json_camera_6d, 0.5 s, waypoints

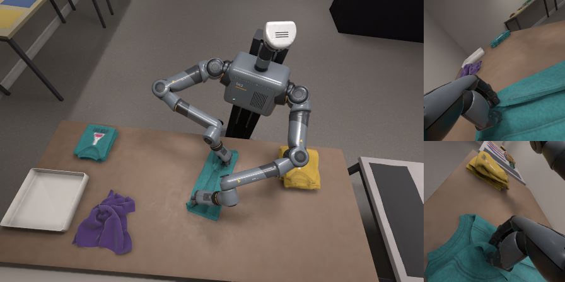R 61 102 1144, -17 44 88, 85 52 -10, 16, tips 17 30 124, 25 63 125, 6 63 124, -14 62 121. L -56 301 1037, -19 46 87, 97 20 11, 16, tips 17 -31 123, 25 -63 125, 6 -63 124, -14 -63 121. Base. Camera 1085, 7 -49 -87
{"right": {"position": [0.061, 0.102, 1.144], "rotation": [0.501, -0.732, 0.462, 0.848, 0.521, -0.095], "gripper": 0.016, "thumb": [0.017, 0.030, 0.124], "index": [0.025, 0.063, 0.125], "middle": [0.006, 0.063, 0.124], "ring": [-0.014, 0.062, 0.121]}, "left": {"position": [-0.056, 0.301, 1.037], "rotation": [0.118, -0.868, 0.483, 0.974, 0.196, 0.113], "gripper": 0.016, "thumb": [0.017, -0.031, 0.123], "index": [0.025, -0.063, 0.125], "middle": [0.006, -0.063, 0.124], "ring": [-0.014, -0.063, 0.121]}, "base": [0.000, 0.000, 0.000]}

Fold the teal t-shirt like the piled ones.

{"right": {"position": [0.064, 0.105, 1.143], "rotation": [0.502, -0.734, 0.457, 0.864, 0.439, -0.245], "gripper": 0.028, "thumb": [0.017, 0.024, 0.123], "index": [0.026, 0.069, 0.125], "middle": [0.006, 0.069, 0.124], "ring": [-0.015, 0.069, 0.121]}, "left": {"position": [-0.051, 0.307, 1.035], "rotation": [0.133, -0.870, 0.474, 0.991, 0.116, -0.065], "gripper": 0.028, "thumb": [0.017, -0.024, 0.123], "index": [0.026, -0.069, 0.125], "middle": [0.006, -0.069, 0.124], "ring": [-0.015, -0.069, 0.121]}, "base": [0.000, 0.000, 0.000]}
